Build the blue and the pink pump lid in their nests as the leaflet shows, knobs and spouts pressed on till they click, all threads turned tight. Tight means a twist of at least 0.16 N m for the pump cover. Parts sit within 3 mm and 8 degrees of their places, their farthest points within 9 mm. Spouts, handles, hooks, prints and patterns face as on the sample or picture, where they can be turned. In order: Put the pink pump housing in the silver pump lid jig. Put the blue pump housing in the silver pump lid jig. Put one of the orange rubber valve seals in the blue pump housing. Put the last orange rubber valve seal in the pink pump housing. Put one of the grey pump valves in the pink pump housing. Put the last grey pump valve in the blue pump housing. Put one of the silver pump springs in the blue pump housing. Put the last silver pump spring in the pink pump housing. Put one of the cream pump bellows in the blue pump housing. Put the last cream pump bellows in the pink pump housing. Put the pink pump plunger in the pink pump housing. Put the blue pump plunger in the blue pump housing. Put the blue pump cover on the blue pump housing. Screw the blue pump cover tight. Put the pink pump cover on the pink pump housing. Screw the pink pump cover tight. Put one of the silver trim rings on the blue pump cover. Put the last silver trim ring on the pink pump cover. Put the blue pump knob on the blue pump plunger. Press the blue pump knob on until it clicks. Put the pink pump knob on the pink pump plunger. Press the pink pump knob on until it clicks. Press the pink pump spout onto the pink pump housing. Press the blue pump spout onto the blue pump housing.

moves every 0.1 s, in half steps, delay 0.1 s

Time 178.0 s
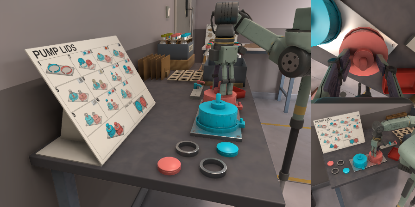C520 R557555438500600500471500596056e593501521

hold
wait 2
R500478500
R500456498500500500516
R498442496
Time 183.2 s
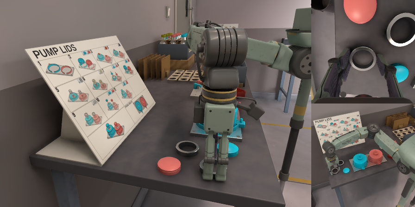C520 R530571351500600500517500599056e540512441

R500458504
R506440518e509464513
R510434535500502500500
R518438557500504500500
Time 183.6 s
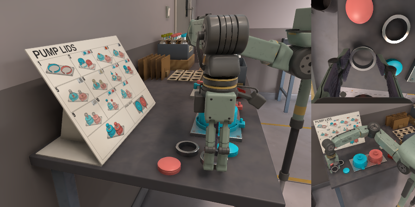C520 R531564353500600500517500599056e541509442

R522446576502506498500
R525454590502506498500e518472585
R527456592502508498500e525472588
R527456594502508500500e529474590
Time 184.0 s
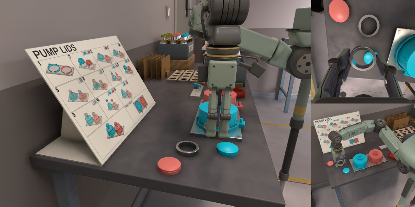C520 R535552367500600499520501598056e544502456

R527456592502506500500e530482581
R527456594502506498500e537482587
R527462592502506498500
R525474586502506498500
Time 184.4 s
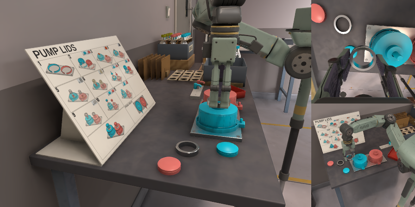C520 R541543386499600500525501597056e551498475

R522484578500506498500
R518498559
R512508539502504500500
R506508518502502500500
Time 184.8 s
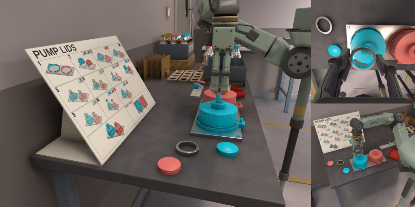C520 R545539402500600499529501596056e558498489

hold
hold
R500500500
R500504500
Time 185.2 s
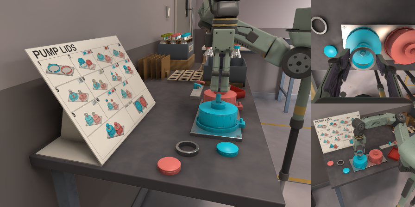C520 R546540404500600500529500596056e559499491

R500518500
R500534500
R500542500
R500540500e499512506
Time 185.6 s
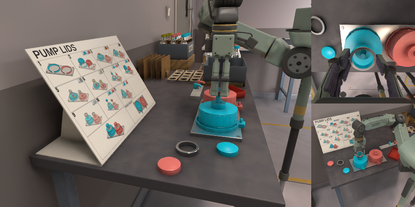C520 R546545404500600500529500596056e558501492

R500532502
R500524500
R500520500
R500520500
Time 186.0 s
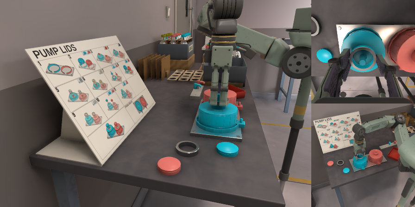C520 R546551404500600500529500596056e558503493

R500520500
R500522500
R500524500
R500522500
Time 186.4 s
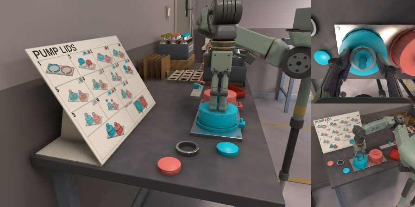C520 R546555404500600500529500596056e558505493

R500520500
hold
hold
R498508500
R498500500500500498512
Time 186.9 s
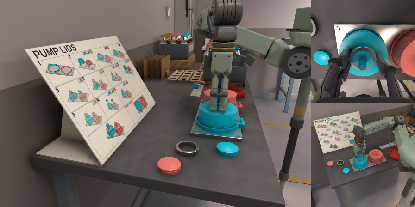C520 R546555404499600500529501596056e557505493

R498498500
hold
hold
hold
